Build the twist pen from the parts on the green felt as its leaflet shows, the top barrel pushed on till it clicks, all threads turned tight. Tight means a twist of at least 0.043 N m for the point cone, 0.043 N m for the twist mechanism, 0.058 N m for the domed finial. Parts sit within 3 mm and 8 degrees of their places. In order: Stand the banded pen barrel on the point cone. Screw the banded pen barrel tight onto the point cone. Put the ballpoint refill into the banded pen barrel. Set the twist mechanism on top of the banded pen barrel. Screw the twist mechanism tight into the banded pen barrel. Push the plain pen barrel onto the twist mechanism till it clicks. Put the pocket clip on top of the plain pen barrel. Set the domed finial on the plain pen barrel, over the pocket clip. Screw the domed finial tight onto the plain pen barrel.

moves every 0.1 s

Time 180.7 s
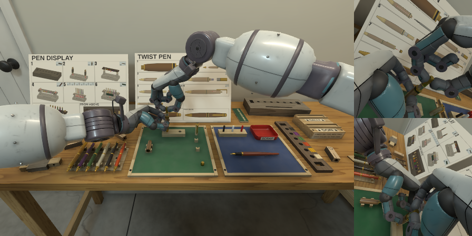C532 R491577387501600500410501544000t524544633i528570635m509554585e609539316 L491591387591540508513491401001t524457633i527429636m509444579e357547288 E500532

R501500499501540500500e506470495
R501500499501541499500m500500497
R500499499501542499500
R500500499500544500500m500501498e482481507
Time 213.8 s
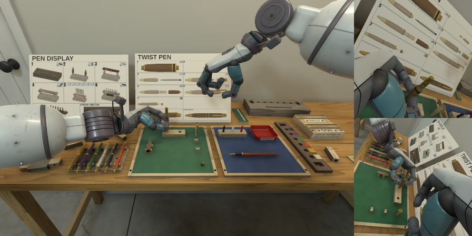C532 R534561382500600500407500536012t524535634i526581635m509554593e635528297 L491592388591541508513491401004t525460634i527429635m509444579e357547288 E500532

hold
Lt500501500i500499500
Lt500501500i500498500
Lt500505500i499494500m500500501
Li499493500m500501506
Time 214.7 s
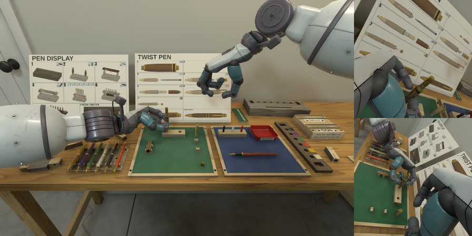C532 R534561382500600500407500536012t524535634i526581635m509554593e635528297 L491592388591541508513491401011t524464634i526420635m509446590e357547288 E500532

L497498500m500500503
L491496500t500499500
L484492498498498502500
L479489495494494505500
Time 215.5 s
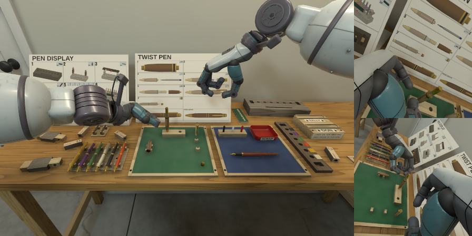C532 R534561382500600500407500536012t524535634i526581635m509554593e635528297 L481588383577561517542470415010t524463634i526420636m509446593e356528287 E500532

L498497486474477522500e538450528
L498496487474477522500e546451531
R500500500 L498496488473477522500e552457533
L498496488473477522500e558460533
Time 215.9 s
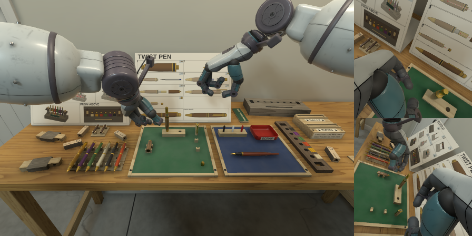C532 R534560381500600500407500536012t524535634i526581635m509554593e635528297 L478587378553584511575460447010t524463634i526420636m509446593e372509297 E500532

L498497489473477522500
L499497490474476522500
L499499490473476522500
L499500490473477521500
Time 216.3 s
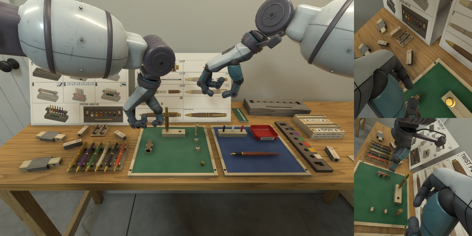C532 R534560381500600500407500536012t524535634i526581635m509554593e635528297 L476586372527596492595472488010t524463634i526420636m509446593e394500309 E500532

L499507492476480519500e556503526
L499519494482485514500e543510521
L500527496489491509500
L499526498
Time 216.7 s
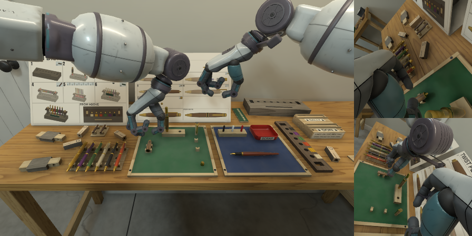C532 R534561381500600500407500536012t524535634i526581635m509554593e635528296 L475593369514596475599488511010t524463634i526420636m509446593e411503317 E500532

L500518499
hold
hold
hold
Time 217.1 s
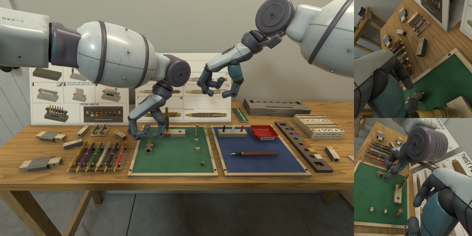C532 R534560381500600500407500536012t524535634i526581635m509554593e635528296 L475597369514596474599489510010t524463634i526420636m509446593e412506319 E500532

hold
L500504501
L500508501
L501511501
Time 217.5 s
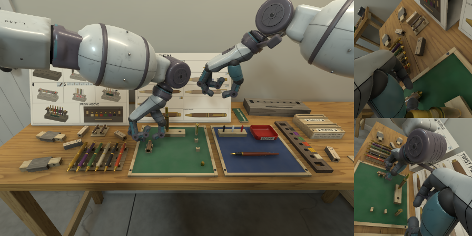C532 R534561381500600500407500536012t524535634i526581635m509554593e635528296 L475599369514596474599489510010t524463634i526420636m509446593e412507319 E500532

L501512501
L501510500
L500508500
L500505500
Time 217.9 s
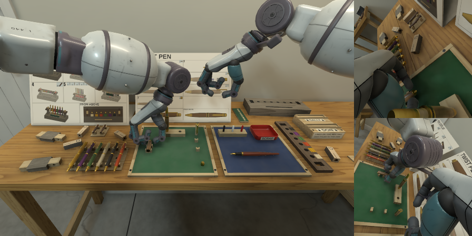C532 R534561381500600500407500536012t524535634i526581635m509554593e635528296 L475602370514596474599489510010t524463634i526420636m509446593e412509320 E500532

L500504500
hold
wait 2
Lt500499500i500502500
Lt500496500i501505500
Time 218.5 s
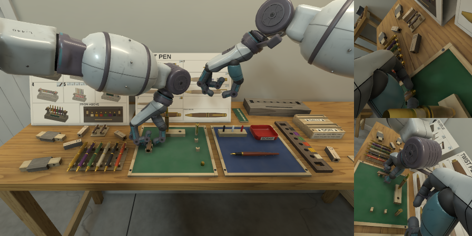C532 R534560381500600500407500536012t524535634i526581635m509554593e635528296 L475603370514596474599489510010t524463634i526421635m509446593e412510320 E500532

hold
Lt500496500i501505500
Lt500497499i500505500
Lt500497499i500505500
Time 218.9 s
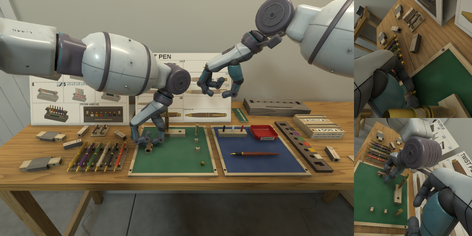C532 R534561381500600500407500536012t524535634i526581635m509554593e635528296 L475603370514596474599489510002t524459634i527427636m509446593e412510320 E500532

Lt500501500i499500500
Lt500499499i500503498m500500499
Lt500495497i501506496m500500496
Lt501492496i502508496
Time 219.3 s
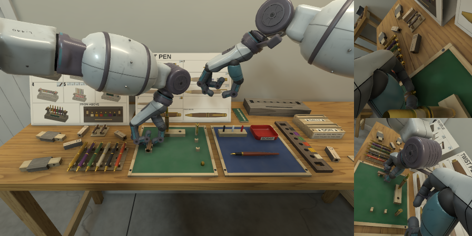C532 R534561381500600500407500536012t524535634i526581635m509554593e635528296 L475603370514596474599489510001t524458633i527428635m509446591e412510320 E500532

Lm500500496
L500497500t501494498m500500496
L500494500t500497499i500504498m500500496
L499489499t500498500i500503499m500500496
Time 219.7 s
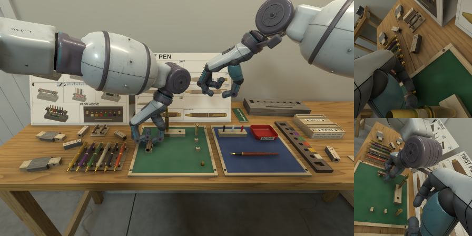C532 R534561381500600500407500536012t524535634i526581635m509554593e635528296 L475602370514596474599489510000t524457632i528429635m509446586e412509320 E500532

L498485498m500500496e499488496
L497478498501501499500m500500496
L497472498503503497500
L498467500508509491500t500496499i500504499m500499498
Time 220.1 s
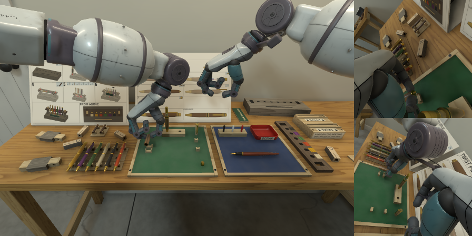C532 R534560381500600500407500536012t524535634i526581635m509554593e635528296 L474596369514596475599488509000t524458633i527429635m509446581e409504317 E500532

L499464502514515485500t501496498i501505498
L499465503518518481500t501495498m500499499e448485470
L499467504519519480500t501494497i501506497m500500499e445490467
L499469505519520480500t501493497m500500499
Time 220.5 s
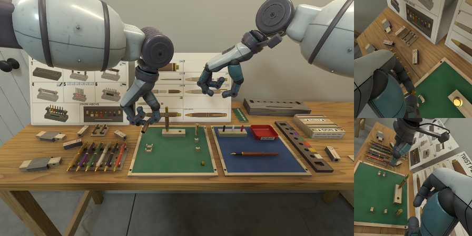C532 R534560381500600500407500536012t524535634i526581635m509554593e635528297 L475581371533594491592466481000t524458633i527429636m509444580e391498307 E500532

L500469506519520480500i501507496
L500471506519520479500t501492497i502508496
L500471506519520479500
L500473507519520479500
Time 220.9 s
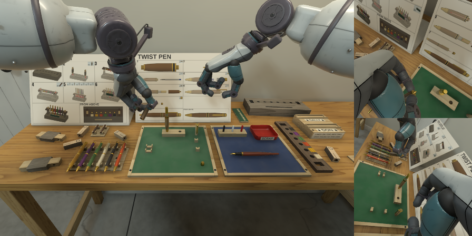C532 R534561381500600500407500536012t524535634i526581635m509554593e635528296 L476568374556583502571454447000t524457633i528430635m509444579e371503294 E500532

L501474508519520479500i501509496e457527468
L504481510519520478500e463531472
L509488511519520478500
L513497514519520478500
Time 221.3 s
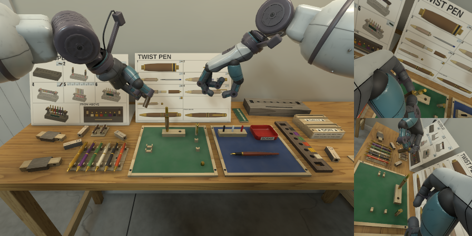C532 R534560381500600500407500536012t524535634i526581635m509554593e635528297 L479559377577564502539456419000t524457633i527430636m509444579e357514283 E500532

L516502515519520478500
L517505515518519479500
L517505515517517480500
L515505514515515482500
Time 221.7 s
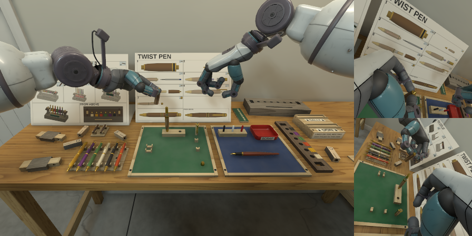C532 R534560381500600500407500536012t524535634i526581635m509554593e635528296 L486558382590542493505472404000t524457633i527430636m509444579e353530283 E500532

L513507513513513484500e506546510
L512508512512512486500e509549511
L509509510509509489500e509543509
L505513505505504493500
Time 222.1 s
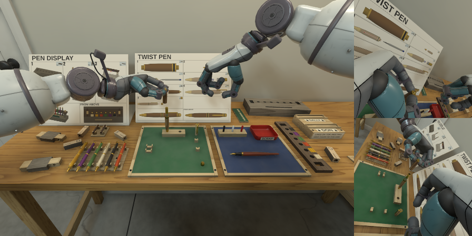C532 R534561381500600500407500536012t524535634i526581635m509554593e635528296 L491561386594528483485489402000t524457633i527430636m509444579e356548287 E500532

L502509502
hold
L500501499
Lt501493498i502507496
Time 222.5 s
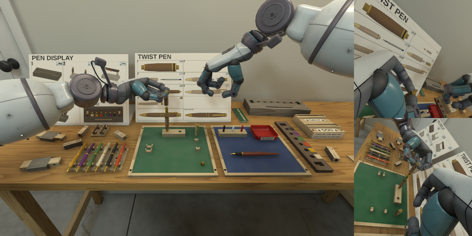C532 R534560381500600500407500536012t524535634i526581635m509554593e635528297 L492562386595526483484491402000t524457633i527430636m509444579e357552288 E500532

Lt501496498i501505497m500500499
Lt500497499i500504498
Lm500500501
L500501501499500500500m500500501
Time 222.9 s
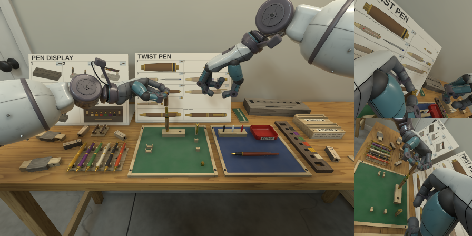C532 R534561381500600500407500536012t524535634i526581635m509554593e635528296 L492563386595526483485491402000t524458633i527430636m509444578e357552287 E500532

L500503501497500500500
L500504501496500501500
L500504501495500501500
hold
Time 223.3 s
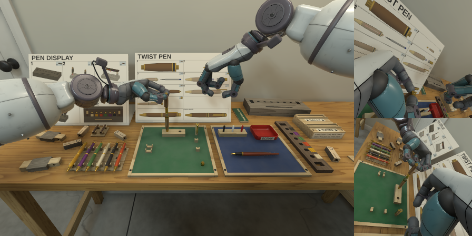C532 R534561381500600500407500536012t524535634i526581635m509554593e635528296 L492564387595526481485486402001t524458634i527430636m509444579e357551288 E500532

hold
hold
L500502500500500499500
L501503500501500499500
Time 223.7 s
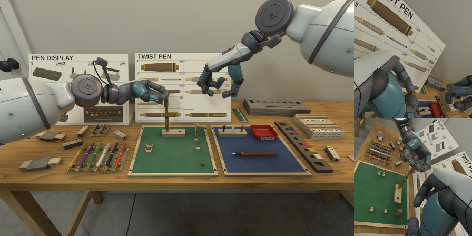C532 R534560381500600500407500536012t524535634i526581635m509554593e635528296 L492564387595525481485485402001t524458634i527430636m509444579e357551288 E500532

L501504500501500499500
L500503500
L500504500
L500503500
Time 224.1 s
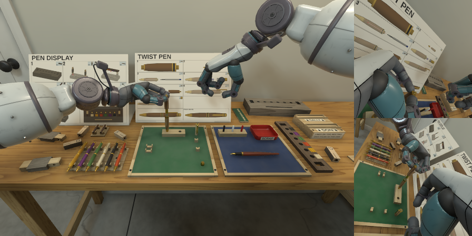C532 R534560381500600500407500536012t524535634i526581635m509554593e635528296 L492566387595524481484486402001t524458634i527430636m509444579e357553288 E500532

L500502500
hold
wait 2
L500502500t501493497i501506496m500500501
L500504501t502490495i502510494
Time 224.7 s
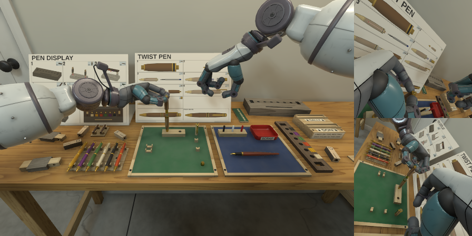C532 R534560381500600500407500536012t524535634i526581635m509554593e635528296 L492567387595524481484486402000t524458634i527430636m509445580e357553288 E500532

L500507501499500499500t502489495
L499507501m500500499
L499509501i502510494
L499510501t501489496i502511494
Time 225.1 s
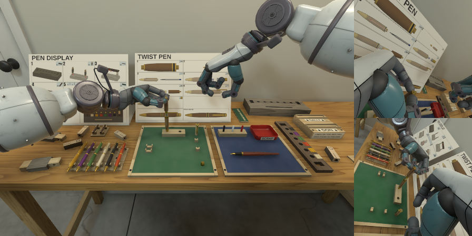C532 R534560381500600500407500536012t524535634i526581635m509554593e635528297 L491569387595523481484485402000t525457633i527430635m509444579e358556288 E500532

L500510501t502486494i503513492
L500510501t502484493i503515491
L500509500t502482492i503517490
L500509500t502481491i502519488
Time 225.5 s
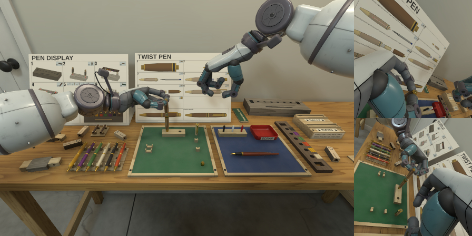C532 R534560381500600500407500536012t524535634i526581635m509554593e635528297 L491571388595523481484485402000t526456633i530430635m509445579e358557288 E500532

L501510500t502479489i502521486
L501513500
L500515501i505521487e500502500
L500517501t503479489
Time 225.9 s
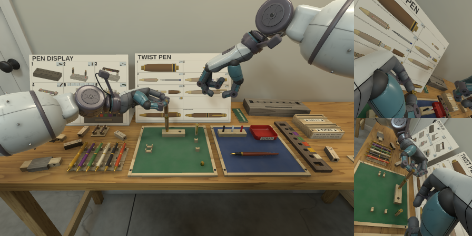C532 R534560382500600500407500536012t524535634i526581635m509554593e635528297 L491572388595523481484486402000t524456632i527430636m509445579e358558288 E500532

L500515501
L500514500
L500512500
L500511500
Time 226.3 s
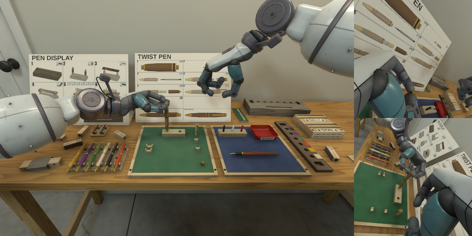C532 R534560381500600500407500536012t524535634i526581635m509554593e635528297 L491574388595523481484486402000t524456633i527430636m509445579e358559288 E500532

hold
hold
R494510505500497501500t500503500i500497500 L500509500t502482491i504518489m500500499
R487520508500493503500t501502499i501498499 L500508500t502485493i503515491
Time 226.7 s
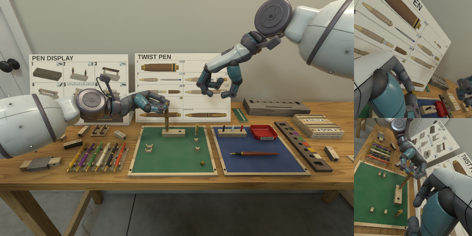C532 R532562382499600500406499533010t524537634i526579635m509554593e635528298 L491574388595523482484486402000t524456633i527430636m509445579e358559288 E500532

R478533511500489504500i500499500e486519515 L500506501t502487494i503513492
R473539513500487505500t500499500i500499500e481524519 L500503501t501489495i501512493
R473542513500487505500t500502499i500496499m500500498e479526519 L500501500t500490495i500511494
R477540511501489504500t500500501i500499500m499500500e481526516 L500501500i501510495
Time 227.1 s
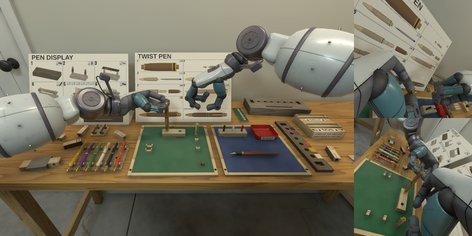C532 R522577386493600500402493517007t524538633i526576635m509554592e628538304 L491574387595524481484485402000t524456633i528430636m509445578e358558288 E500532

R485534507501493503500t500501500i500499500e488520509 L500501500t501491496
R493530502i500501501m500500501e495516504
R499522500500499501500t500501500 Li501509495
R501517500i500501500 Lt501494498i500506497
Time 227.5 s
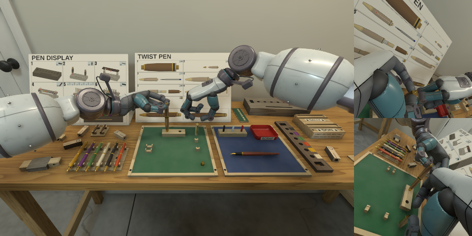C532 R519587388491600500401491512007t524538633i526577635m509554593e625544306 L491574387595523481484485402000t524456633i528430636m509445578e358558288 E500532

R500509500 Li500507496
hold
R500500500 Lt501493497
Lt501492497i501508496
Li502509495
R500501500 Lt501496498i501505498
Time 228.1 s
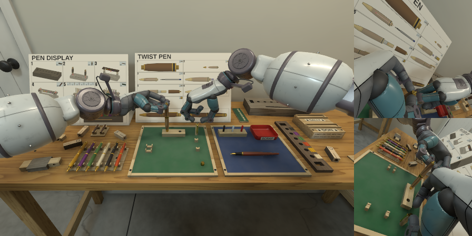C532 R519589388491600500401491512007t524539633i526578635m509554593e625546306 L491574387595523481484485402000t524457633i527430636m509445578e358558288 E500532

R500502500 Lt501500500i500501500
R500504501 Lt500501500i500499500
R500505501
R500505501 L500503500500499501500t500501500i500499500
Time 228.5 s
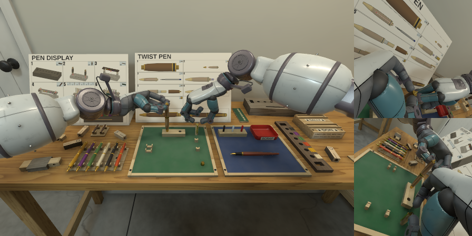C532 R519591388491600500401491512007t524539633i526578635m509554593e625547306 L491574387595524481484485402002t524459633i527428636m509445578e358558288 E500532

R500505500 L500504500501497502500i500499500
R500505500 L500506499501494504500t500505500i499494500m500500501
R501504500 L501508499501492506500t500509501i498489498m500501507
R501502501 L501508499502492506500t500508500i499492499m500502509e499455503
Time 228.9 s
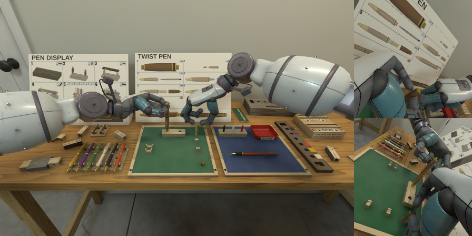C532 R520593388491600500401491512007t524539633i526578635m509554593e625548306 L492578388595529490493486401012t524465634i526420635m509446583e357549288 E500532

L500507499502494505500t500502500i500497500m500501509e501459503
L500506498501496504500t500498499m500500507e504468504
L503504496t500497500i500501500m500499505e500496500
R500500500 L503504497500498503500e496530495
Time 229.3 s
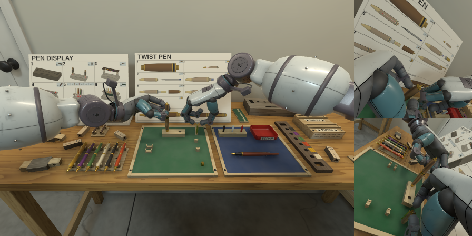C532 R519593388491600500401491512007t524539633i526578635m509554593e624548306 L492580387594533495499487401012t524465633i526419636m509446592e357539289 E500532

L498508500500495504500e495549492
L495507502502492505500m500500501e496543491
L497508501502491506500e498530494
L500507499502492505500
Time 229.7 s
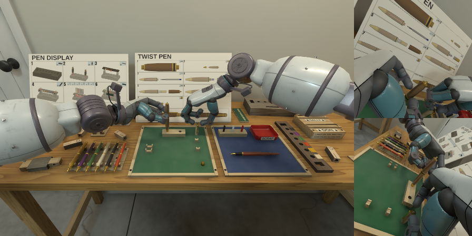C532 R520593388491600500401491512007t524539633i526578635m509554593e625548306 L491583387591540505510489401011t524464633i526419635m509446593e356554286 E500532

L501505500502495504500
R500500500 L501503500501497502500
hold
hold
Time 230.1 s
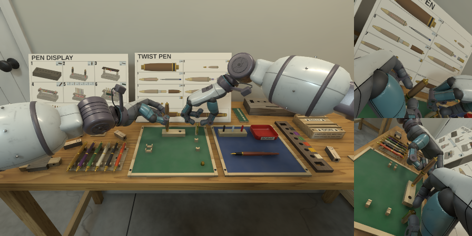C532 R520593388491600500401491512007t524539633i526578635m509554593e625548306 L491584387590543509514491401011t524464633i526419635m509446593e356558285 E500532

L500500500
Rt500501500i500499500 Li500502500
Rt500505500i500495500 Lt500496500i501505500
Li501505500
Rt500504500i501495500 Li501505500
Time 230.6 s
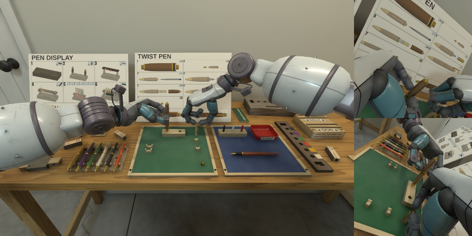C532 R520593388491600500401491512002t524542633i527574635m509554593e625548306 L491584387590543509514491401006t524461634i527423635m509446593e356559285 E500532

Rt500503500i501495500 Lt500497500i500505500
Ri501495500 Li500505500
Rt500503500i500495500 Lt500497500i500500499
Rt500504500i499500500 Lt500500499i500501499
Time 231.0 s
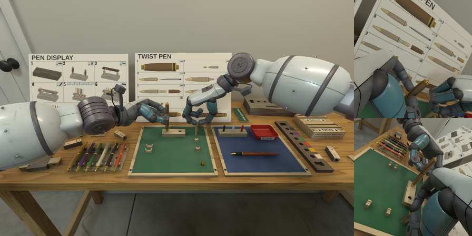C532 R519592388491600500401491512000t524545634i527570636m509554593e625548306 L491584387590543509514491401003t524459634i527426635m509446593e356558285 E500532

Rt500500499i500498499 Lt500498498i500503498m500500497
Rt501502498i501496497m500500497 Lm500501496
Rm500499496 Li501504499m500500496
R500499500i501495498m500500496 L501500500m500500496
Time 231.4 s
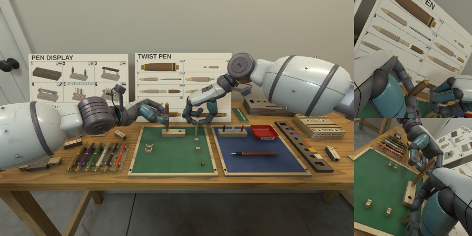C532 R519593388491600500401491512000t524545633i527570636m509554589e625548306 L491584387590543509514491401002t524459633i527428635m509446588e356559285 E500532

R500497500t500502500i501496499m500500496 L502500500t501497499m500500496
R500495500m500500496 Lm500500496
R501493500t500502499m500500497 Lm500500496
R501490499t500503499 L500500499
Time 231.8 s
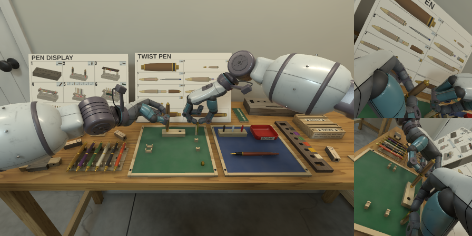C532 R520591388491600500401491512000t524545633i528568636m509554585e625547306 L492584387590543509514491401002t524459633i527428635m509446583e356559286 E500532

R501488498i500497498e501490500
R499482498m500500499
R498477497
R490472496
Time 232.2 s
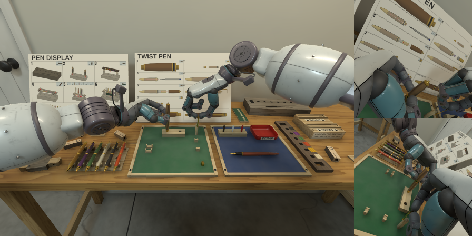C532 R519584387491600500401491512000t524545634i527568636m509554584e625543306 L492584387590543509514491401002t524459633i527428635m509446582e356559286 E500532

R481470496
R472468496t501503498m500501499e484482511
R468468496e482480512
R466471496e481481512
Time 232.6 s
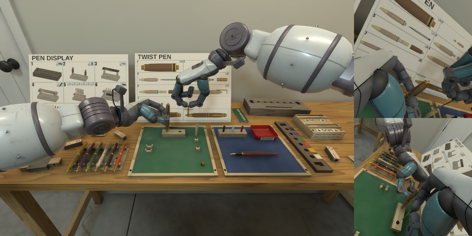C532 R508570385491600500401491512000t524545633i527568636m509555583e620537310 L492584387590543509514491401002t524459633i527428635m509446582e356559286 E500532

R467476497m500500499
R471485500
R474496502
R478503503
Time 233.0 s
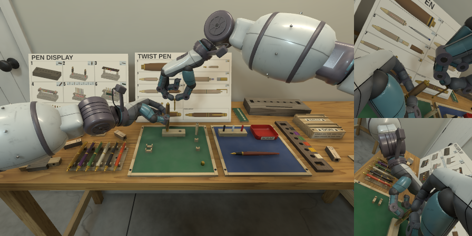C532 R497565385491600500401491512000t524545633i527568636m509555582e612533314 L492584387590543509514491401002t525459633i527428635m509446582e356559286 E500532

R479504504
R485504504e488497506
R491505504e492498504
R498504505
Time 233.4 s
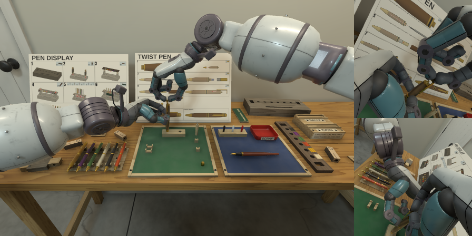C532 R491567387491600500401491512000t524545633i527568636m509555582e607533317 L492584387590543509514491401002t524459633i527428635m509446582e356559286 E500532

R500504504
R500501503
hold
hold
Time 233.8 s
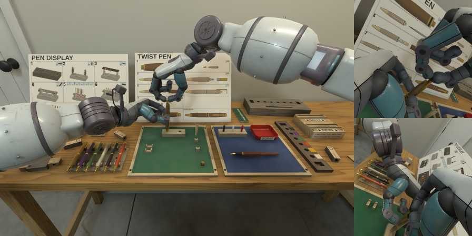C532 R491568388491600500401491512000t524545633i527568636m509555582e606533317 L492584387590543509514491401002t524459633i527428635m509446582e356559286 E500532

hold
hold
R501501500501500501500
R501502499501500502500
R502502499
